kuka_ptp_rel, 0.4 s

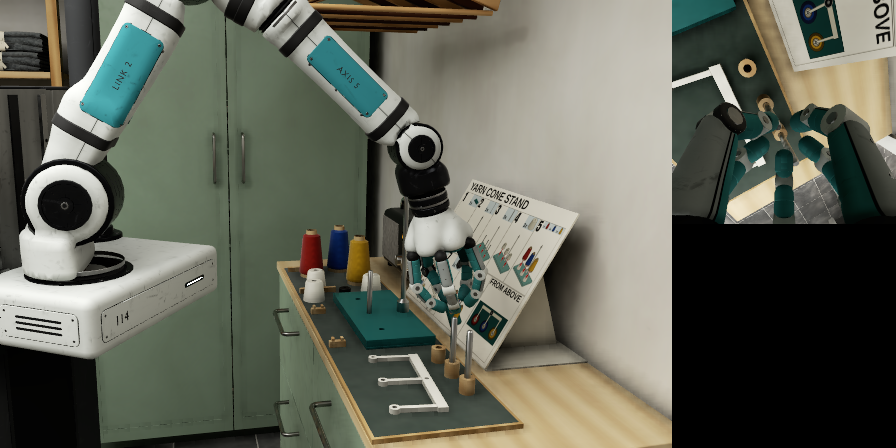R joints -28 21 112 0 30 73, 555 263 138, 26 14 -96, 70 -71 9, 28, tips 0 -22 146, 21 -7 146, 13 18 147, -13 18 146, -21 -7 147. Torso joints 661. Base. Camera 691 -740 463, -31 93 -20, 95 32 1

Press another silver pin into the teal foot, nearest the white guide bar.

PTP_REL {A1 0.07, A2 1.37, A3 0.17, A4 0.04, A5 -1.52, A6 -0.10}
GRIP(28.8)
